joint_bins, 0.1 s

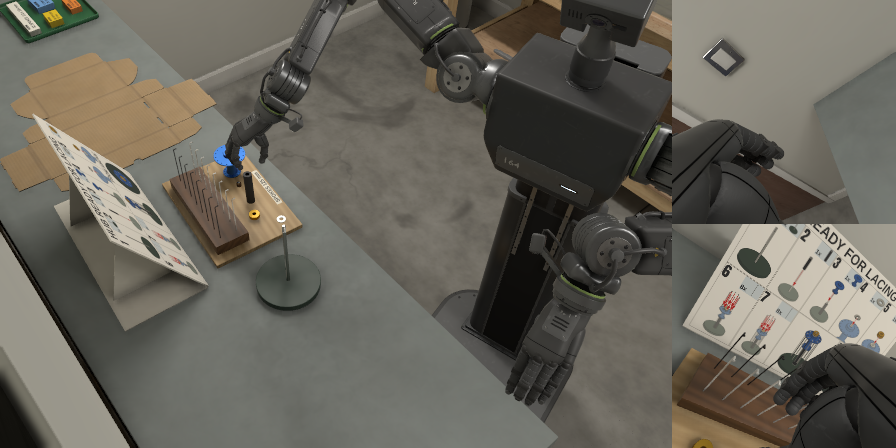R joints 28 121 -57 120 62 -33 71, 357 -543 182, 1 1 -100, 81 -58 0, 35, tips 12 16 105, 18 64 106, 3 64 105, -10 64 102, -23 66 92. L joints 128 43 -113 107 84 -68 64, 546 158 347, 0 0 -100, -100 0 0, 81, tips 13 10 103, 18 -89 104, 3 -90 105, -11 -90 102, -24 -88 86. Torso joints 785. Base. Camera 1061 201 1155, -52 -39 -76, -60 80 0

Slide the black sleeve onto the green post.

129 125 122 124 123 130 133 114 128 128 128 128 128 128 128 128 128 128 128 128 128 128 128 128 128 128 128 128 128 128 255 128 128 128 128 128 128 128 128 128 128 128 128 128 128 128 128 128 128 128
